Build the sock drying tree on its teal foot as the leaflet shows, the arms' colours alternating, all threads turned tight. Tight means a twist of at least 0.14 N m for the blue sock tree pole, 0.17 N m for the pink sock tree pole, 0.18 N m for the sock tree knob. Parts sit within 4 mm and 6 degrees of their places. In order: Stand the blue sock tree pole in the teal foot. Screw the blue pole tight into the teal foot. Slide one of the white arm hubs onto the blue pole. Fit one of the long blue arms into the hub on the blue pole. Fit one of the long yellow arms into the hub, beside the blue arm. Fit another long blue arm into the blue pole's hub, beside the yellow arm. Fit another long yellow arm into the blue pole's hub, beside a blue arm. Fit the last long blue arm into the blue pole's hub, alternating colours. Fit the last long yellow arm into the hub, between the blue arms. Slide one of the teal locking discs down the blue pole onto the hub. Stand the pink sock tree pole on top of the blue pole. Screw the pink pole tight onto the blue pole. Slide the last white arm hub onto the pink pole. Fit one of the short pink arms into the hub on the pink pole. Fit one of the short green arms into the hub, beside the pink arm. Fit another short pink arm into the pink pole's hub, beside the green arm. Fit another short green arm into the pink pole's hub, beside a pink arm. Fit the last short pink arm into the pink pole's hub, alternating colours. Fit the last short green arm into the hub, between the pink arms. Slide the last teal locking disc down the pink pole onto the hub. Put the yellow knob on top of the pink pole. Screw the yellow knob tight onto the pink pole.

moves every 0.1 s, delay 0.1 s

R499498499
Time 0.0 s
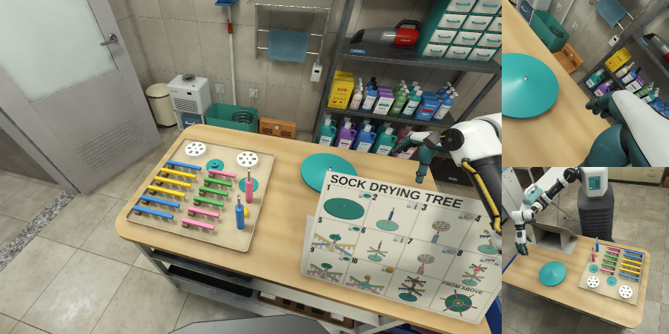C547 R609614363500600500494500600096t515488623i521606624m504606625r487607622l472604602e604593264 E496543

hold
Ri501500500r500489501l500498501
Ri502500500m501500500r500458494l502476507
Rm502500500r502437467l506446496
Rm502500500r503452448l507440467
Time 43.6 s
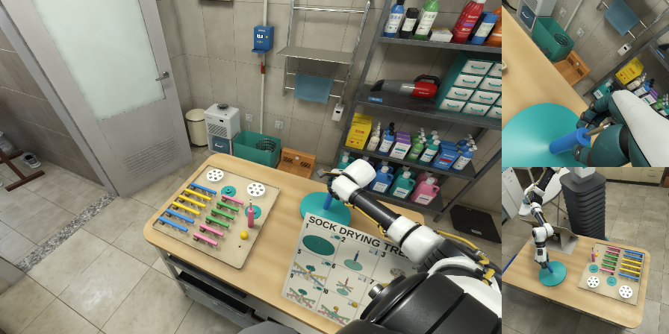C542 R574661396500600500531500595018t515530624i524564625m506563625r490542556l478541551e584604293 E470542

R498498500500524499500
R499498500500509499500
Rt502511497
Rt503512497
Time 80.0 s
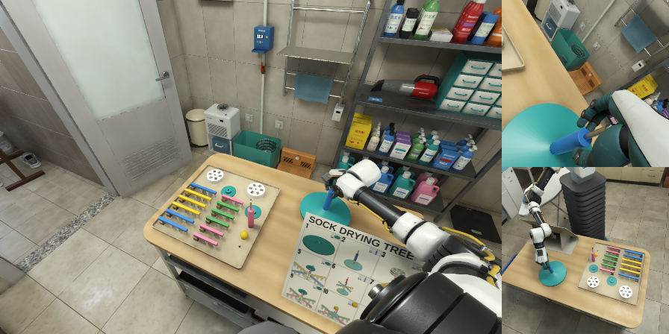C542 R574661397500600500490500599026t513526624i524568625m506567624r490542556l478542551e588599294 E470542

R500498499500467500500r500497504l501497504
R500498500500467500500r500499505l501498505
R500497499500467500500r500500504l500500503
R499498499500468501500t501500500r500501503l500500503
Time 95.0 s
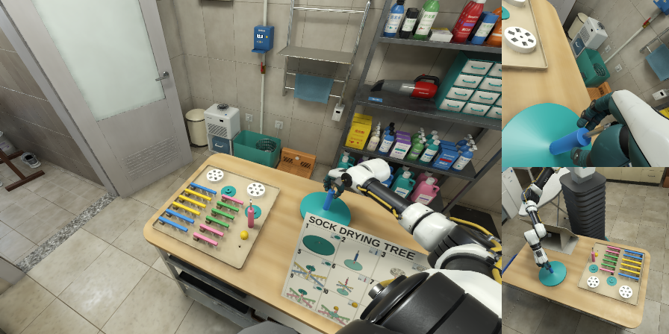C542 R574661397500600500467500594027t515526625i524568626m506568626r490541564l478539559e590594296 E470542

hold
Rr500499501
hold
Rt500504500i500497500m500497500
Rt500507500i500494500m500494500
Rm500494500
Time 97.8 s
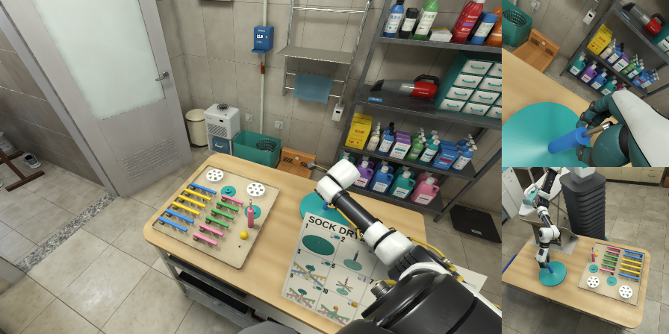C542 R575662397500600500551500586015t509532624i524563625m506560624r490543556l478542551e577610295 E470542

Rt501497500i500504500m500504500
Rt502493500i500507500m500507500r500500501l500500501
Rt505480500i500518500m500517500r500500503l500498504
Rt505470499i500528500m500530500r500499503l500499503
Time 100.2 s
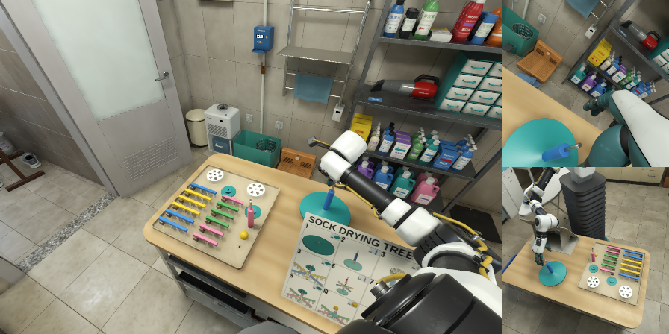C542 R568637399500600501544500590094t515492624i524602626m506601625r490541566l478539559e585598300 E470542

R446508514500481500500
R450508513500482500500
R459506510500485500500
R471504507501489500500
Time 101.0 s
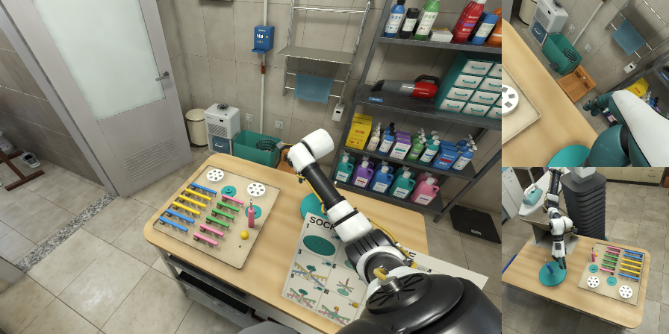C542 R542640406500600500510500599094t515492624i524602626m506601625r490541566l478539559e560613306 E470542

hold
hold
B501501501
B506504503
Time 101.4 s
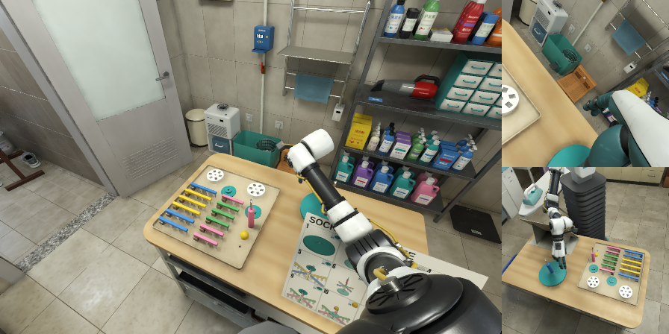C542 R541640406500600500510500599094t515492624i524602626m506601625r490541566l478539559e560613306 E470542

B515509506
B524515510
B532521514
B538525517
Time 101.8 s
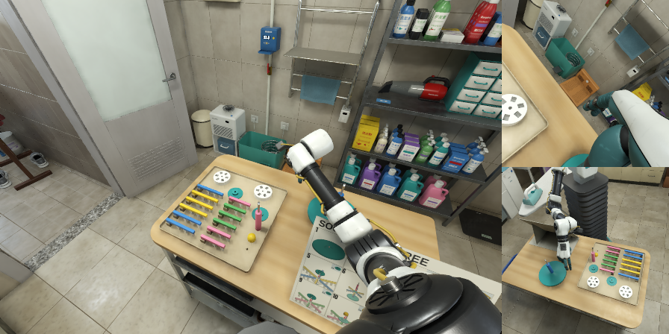C542 R540640407499600501510499599094t515492624i524602626m506601625r490541566l478539559e560613306 E470542

B542527518
B544529519
B544529519
B541527518
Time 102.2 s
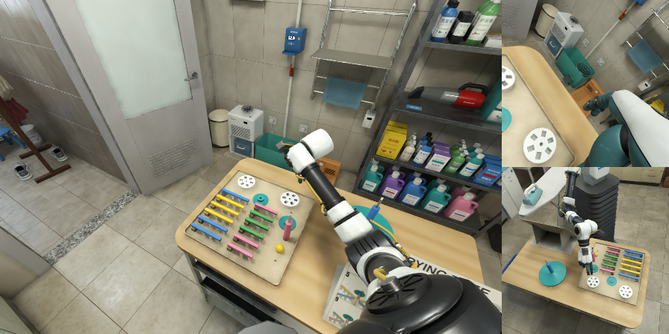C542 R541640406500600500510500599094t515492624i524602626m506601625r490541566l478539559e563613304 E470542

B537524516
B531520514
B522514510
B513508506
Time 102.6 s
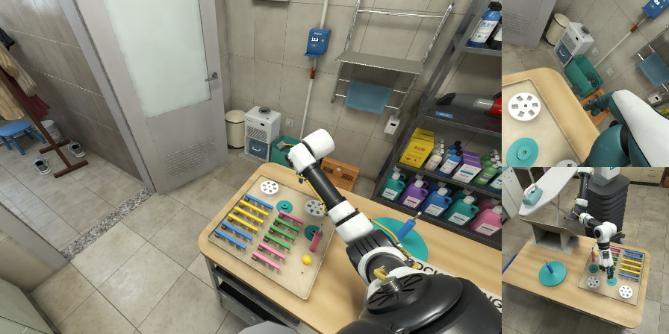C542 R542640406500600500510500599094t515492624i524602626m506601625r490541566l478539559e563613305 E470542

hold
hold
hold
hold
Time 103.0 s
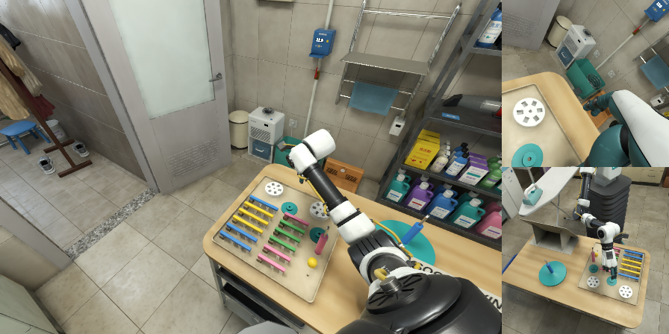C542 R542640406500600500510500599094t515492624i524602626m506601625r490541566l478539559e561612306 E470542

hold
hold
hold
hold
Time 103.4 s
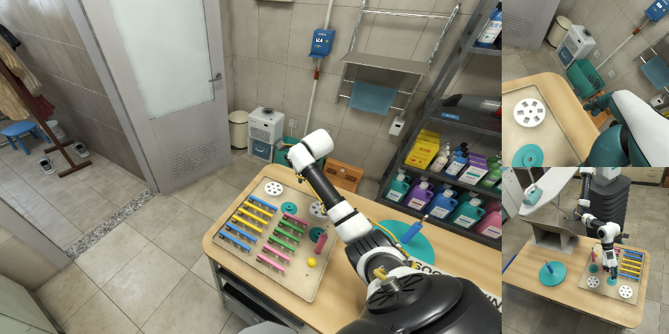C542 R541640406500600500510500599094t515492624i524602626m506601625r490541566l478539559e560613306 E470542

hold
R500488498
R502482498500498500500
R512492495500492500500
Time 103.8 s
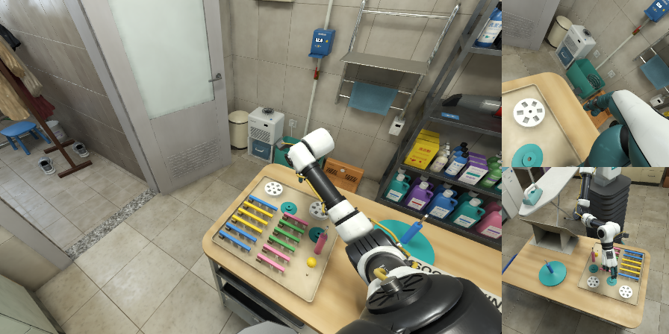C542 R541637406500600500510500600094t515492624i524602626m506601625r490541566l478539559e561612307 E470542

R523513491500486500500
R531527489500482500500
R533532489500481500500
R532533489500481500500
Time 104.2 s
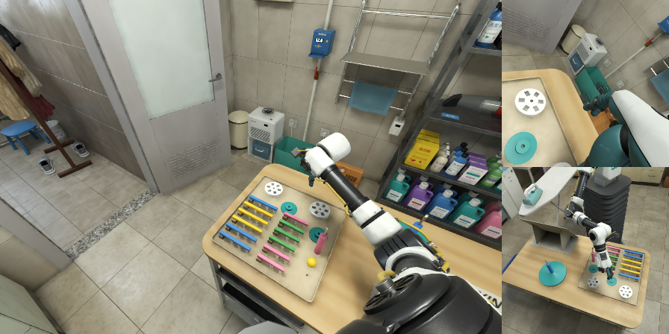C542 R552646403500600500488500599094t515492624i524602626m506601625r490541566l478539559e576605301 E470542

R531533488500481501500
R531533489500481501500
R531531489501481500500
R525526491501484500500
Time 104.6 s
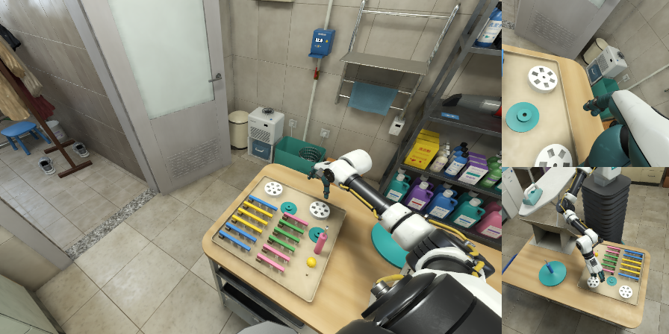C542 R562657399500600500466500594094t515492624i524602626m506601625r490541566l478539559e584600298 E470542

R519519493500488500500
R510510496
R503502498500498500500
hold
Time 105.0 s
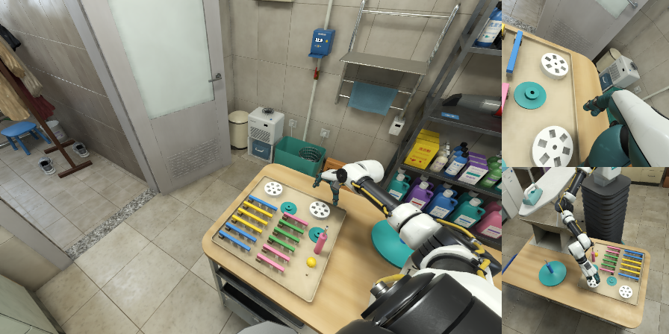C542 R569664397499600500454500589094t515492624i524602626m506601625r490541566l478539559e586598298 E470542

hold
hold
R498514498
R497530497500499499500
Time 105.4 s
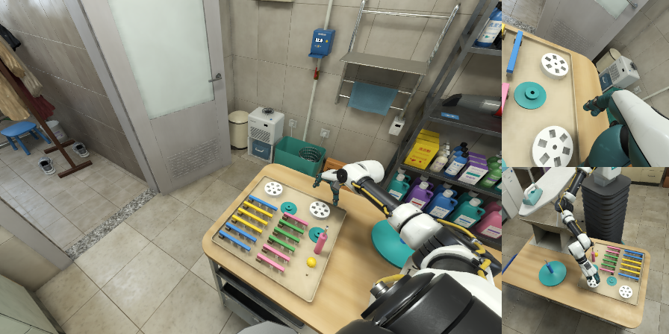C542 R569664397500600500454500589094t515492624i524602626m506601625r490541566l478539559e586598298 E470542

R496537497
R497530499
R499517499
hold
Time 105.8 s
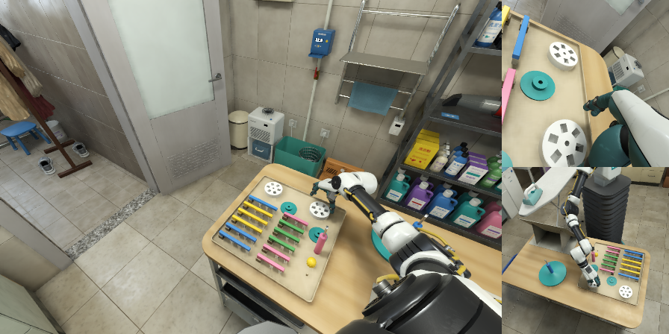C542 R568678397500600500453500588094t515492624i524602626m506601625r490541566l478539559e577606299 E470542

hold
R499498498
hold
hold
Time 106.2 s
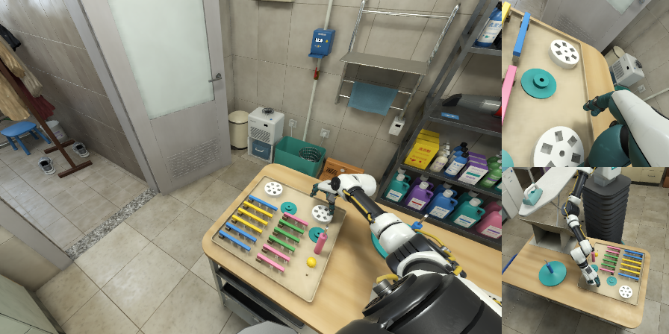C542 R568678397500600500453500588094t515492624i524602626m506601625r490541566l478539559e577606299 E470542

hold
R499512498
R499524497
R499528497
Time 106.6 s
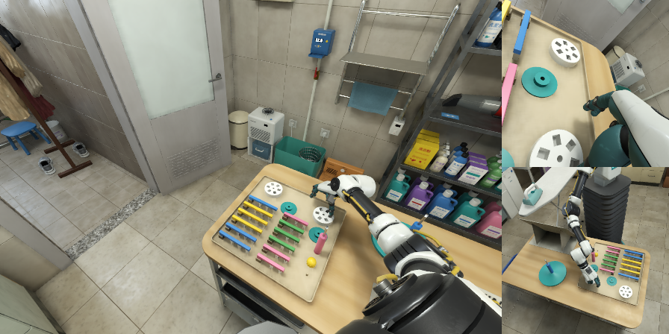C542 R568681396500600500453500588094t515492624i524602626m506601625r490541566l478539559e576607300 E470542

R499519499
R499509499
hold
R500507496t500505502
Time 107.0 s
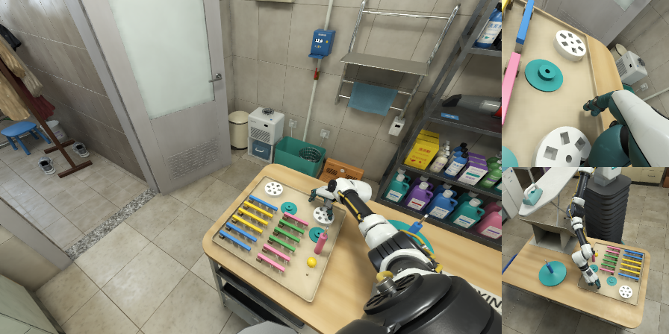C542 R569687397501600500453501588096t515489623i524602626m506601625r490541566l478539559e571609303 E470542

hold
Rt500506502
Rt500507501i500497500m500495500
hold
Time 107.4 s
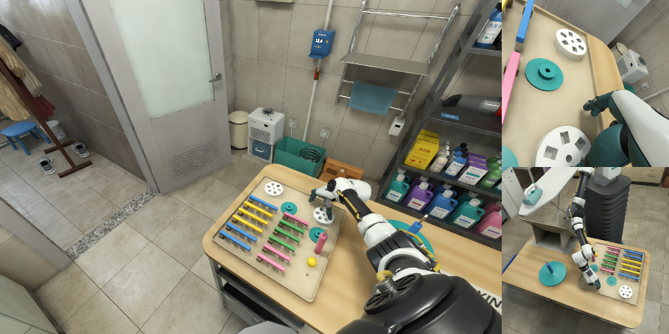C542 R569687398501600499453502588096t515489624i524600626m506600625r490541566l478539559e570609304 E470542

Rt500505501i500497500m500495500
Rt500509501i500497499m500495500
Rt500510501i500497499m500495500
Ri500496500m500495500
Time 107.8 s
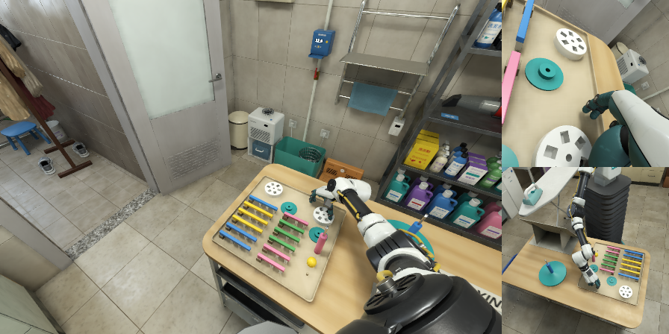C542 R569687397502600498453502588089t516490623i524595625m506593625r490541566l478539559e570609304 E470542

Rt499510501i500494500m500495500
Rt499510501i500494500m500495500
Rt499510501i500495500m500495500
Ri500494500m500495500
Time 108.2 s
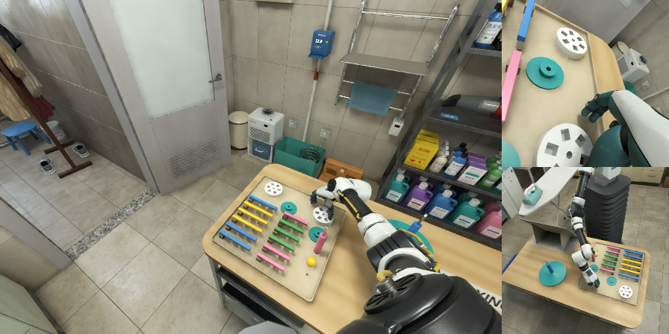C542 R569687397502600498453503588081t516492623i524589625m506587625r490541566l478539559e570609304 E470542

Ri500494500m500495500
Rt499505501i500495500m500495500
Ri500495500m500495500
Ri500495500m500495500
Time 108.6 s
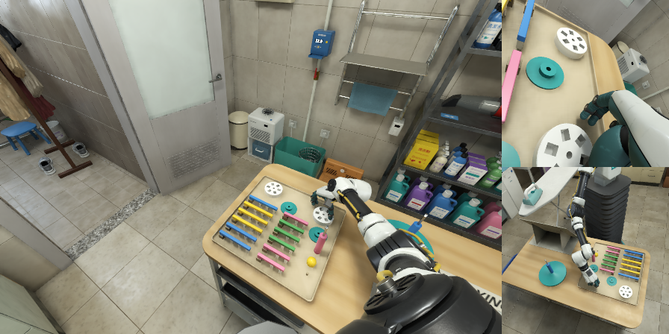C542 R569687397502600498453503588075t516491623i524582625m506581625r490541566l478539559e570609304 E470542

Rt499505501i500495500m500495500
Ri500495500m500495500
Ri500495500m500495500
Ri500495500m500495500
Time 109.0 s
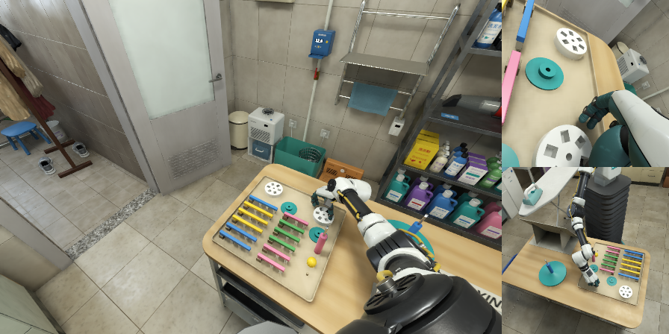C542 R569687397502600498453502588069t516490623i524575625m506574625r490541566l478539559e570609304 E470542

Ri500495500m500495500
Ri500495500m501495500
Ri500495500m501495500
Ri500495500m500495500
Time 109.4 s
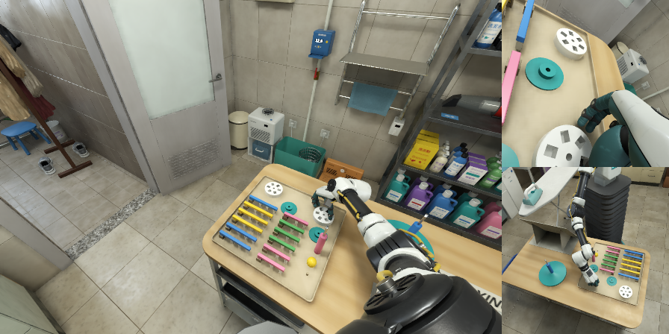C542 R569687397502600498453502588064t516490623i524569625m506568625r490541566l478539559e570609304 E470542

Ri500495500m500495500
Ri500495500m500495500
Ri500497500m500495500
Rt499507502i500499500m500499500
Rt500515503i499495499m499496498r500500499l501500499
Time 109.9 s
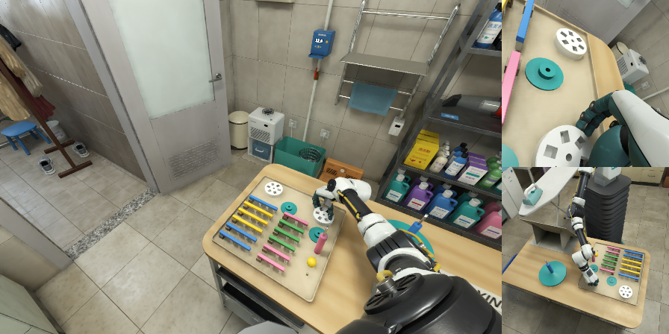C542 R569687398502600499453502588059t515489623i524564626m506562626r490541566l478539559e570609304 E470542

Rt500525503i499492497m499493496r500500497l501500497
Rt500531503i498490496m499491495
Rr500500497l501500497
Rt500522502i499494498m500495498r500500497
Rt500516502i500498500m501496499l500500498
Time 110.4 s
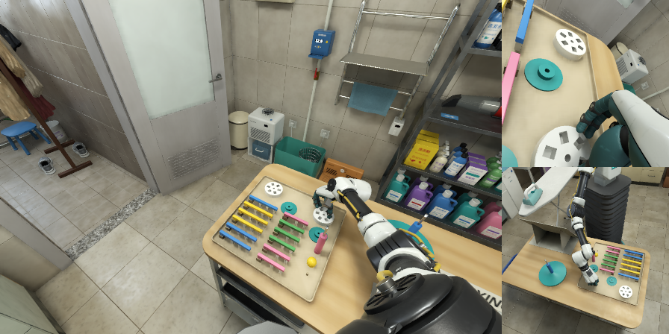C542 R569686398502600499453502588048t515496624i523559623m505559624r490540562l479539556e570609304 E470542

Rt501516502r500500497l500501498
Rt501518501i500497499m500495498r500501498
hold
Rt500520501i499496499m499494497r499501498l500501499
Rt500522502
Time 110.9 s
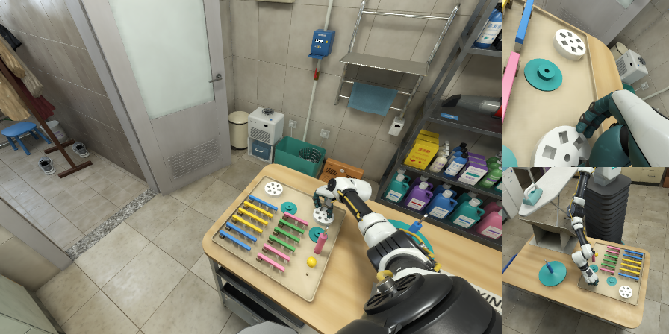C542 R569686398501600499453502588047t515497624i523559624m506559624r490541558l479541553e570609304 E470542

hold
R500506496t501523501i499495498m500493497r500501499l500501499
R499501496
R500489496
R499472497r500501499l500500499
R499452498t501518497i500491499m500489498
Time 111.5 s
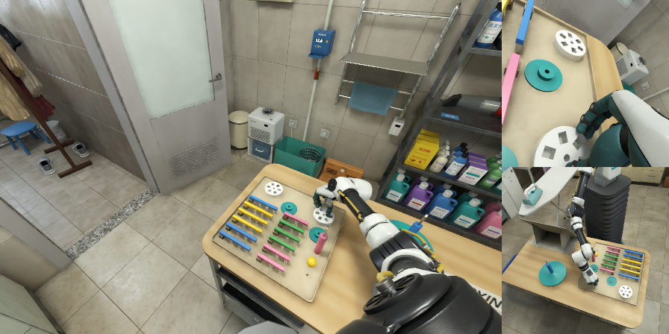C542 R569685397501600498453502588028t515512626i522556623m506555622r490542557l478542552e572609302 E470542

R499440498t501516496i499486499m500488499r500501499
R498447498t499508499i502504503m501502504r500497510l501497509
R498469499t499502501i502503503m500505504r500497510
Rt499501501m500505503
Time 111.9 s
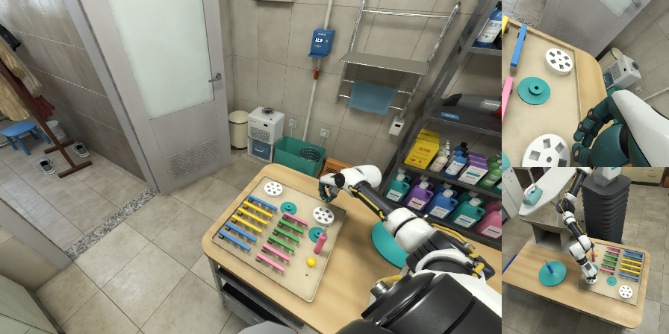C542 R568666396501600500453500588000t516531623i522546623m506545622r490542559l478540553e585600297 E470542

Rt500504501
R499498500t500504500i500502500m500505500
R497489499t500491500i500517500m500519500
R495477499t500478500i502531500m500531500
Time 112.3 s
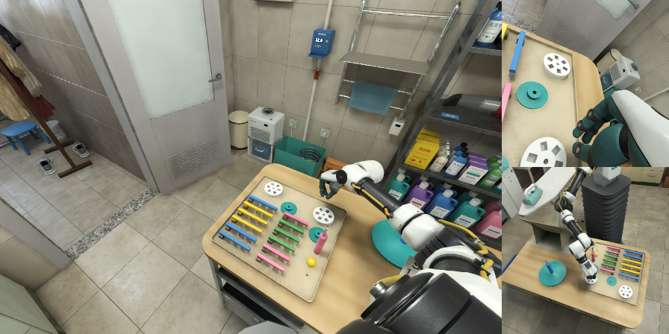C542 R568664396500600500453500588003t515533624i524551626m506551625r490540566l479539560e587598297 E470542

R481482501500502500500t500467500i500537500m500533501
R462499503500504500500t500469500i499531500m500531500
R450514504500504500500m500521499
R451515505500504500500i499510499m500511499
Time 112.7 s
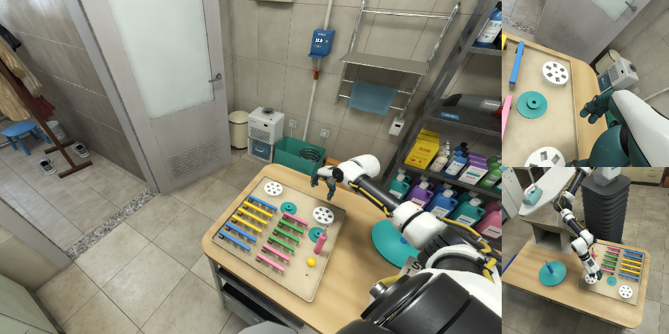C542 R562660397500600500455500589075t515501625i525592626m506591626r490540566l479539560e585599298 E470542

R466510504
R484504501
hold
hold
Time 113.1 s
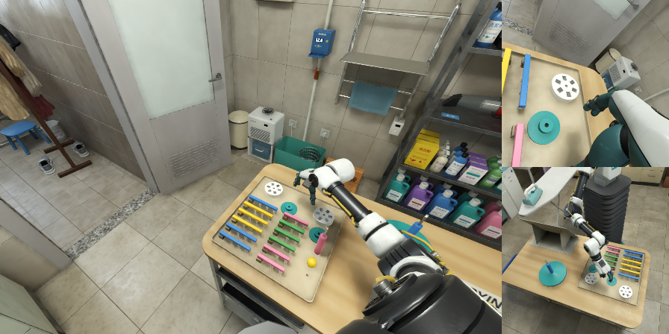C542 R549664399500600500458500591094t515492624i524601626m506601625r490540566l479539560e574610298 E470542

hold
hold
hold
B502502493
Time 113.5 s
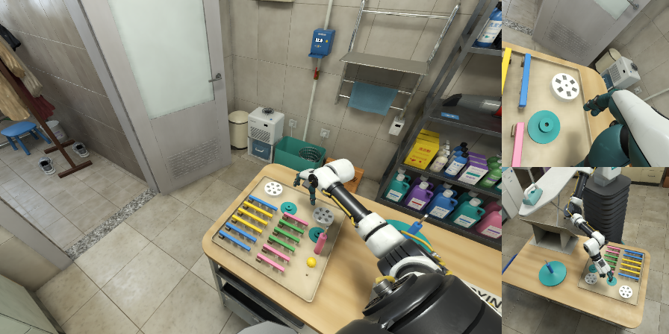C542 R548664399500600500458500591094t515492624i524601625m506601625r490540566l479539560e574610298 E470542

B508506477
B515510459
R497499500 B520512447
B520513445
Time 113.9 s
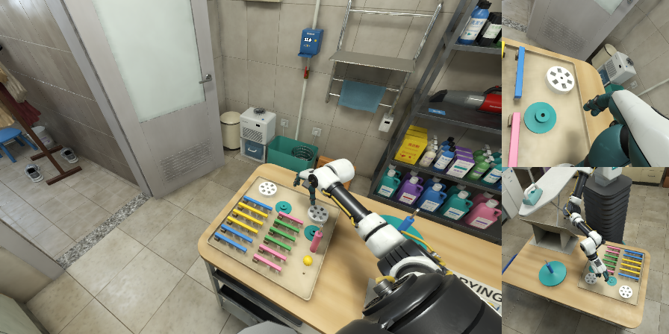C542 R548664399500600500458500591094t515492624i524601625m506601625r490540566l479539560e572610299 E470542

B517511453
B512508468
hold
hold
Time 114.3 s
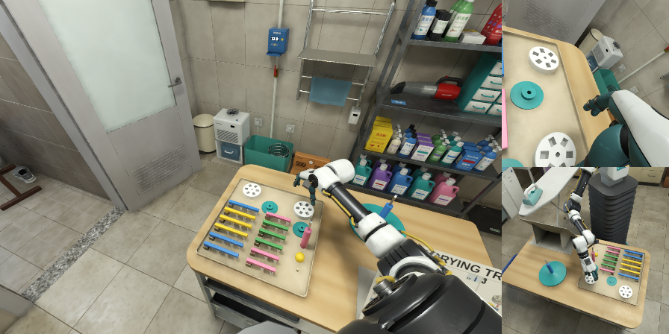C542 R549665399500600500458500591094t515492624i524601625m506601625r490540566l479539560e575610298 E470542

hold
hold
hold
hold
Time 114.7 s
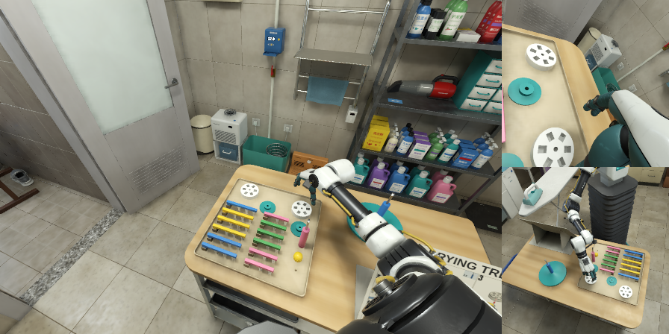C542 R549665399500600500458500591094t515492624i524601625m506601625r490540566l479539560e573610299 E470542

hold
hold
hold
hold
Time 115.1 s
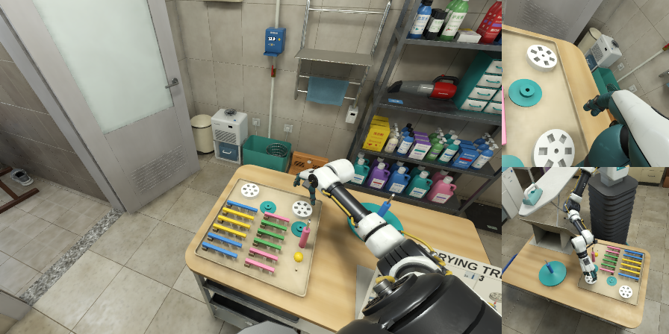C542 R549665399500600500458500591094t515492624i524601625m506601625r490540566l479539560e574610298 E470542

hold
R501513497
R504528496500501500500
R503536495
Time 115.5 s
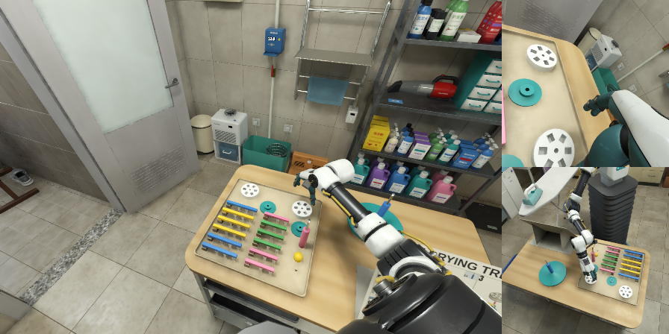C542 R549666399500600500458500591094t515492624i524601625m506601625r490540566l479539560e573610298 E470542

R501529498
R499517499
R499506499
hold
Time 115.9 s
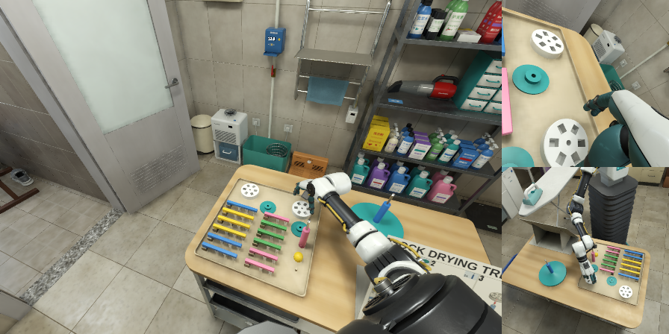C542 R550678398500600500459500591094t515492624i524601625m506601625r490540566l479539560e568614298 E470542

hold
hold
R500512499
R500525499
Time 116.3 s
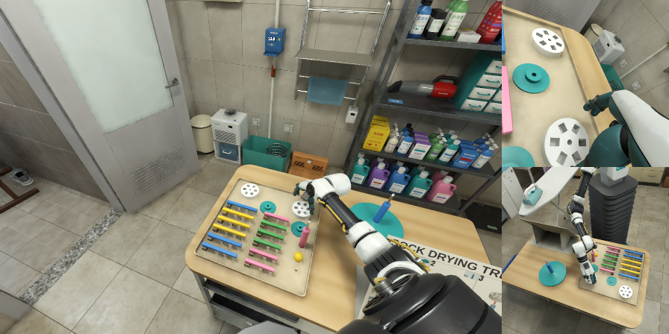C542 R550678398500600500459500591094t515492624i524601625m506601625r490540566l479539560e568614298 E470542

R499528499
R499519500
R499509499
hold
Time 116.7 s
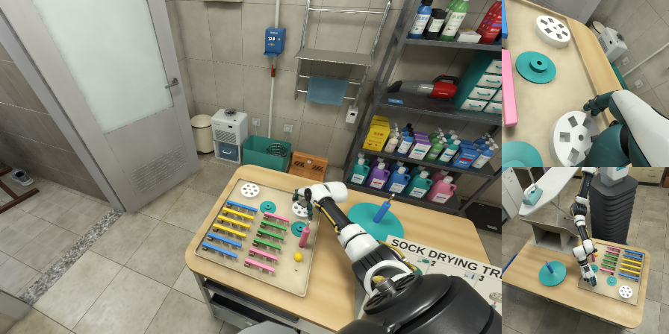C542 R550688398500600500459500591094t515492624i524601625m506601625r490540566l479539560e562617299 E470542

hold
R500498499
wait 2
R499498499t500504500i500495500m500495500
hold
